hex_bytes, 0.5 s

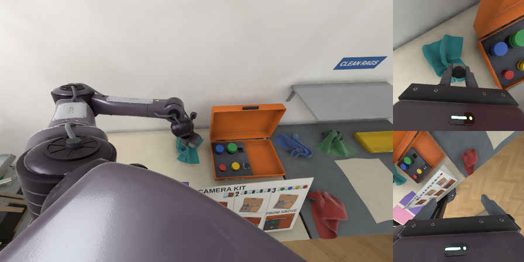R 463 197 25, 0 100 0, 85 0 -52, 110. L -24 597 360, 16 95 27, 87 0 -49, 29. Base. Head 32 54. Camera 734, 0 81 58, 100 0 0

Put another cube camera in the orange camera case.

803804802800800800000943B0B84B6BB7EFBFDCB3800800800800800
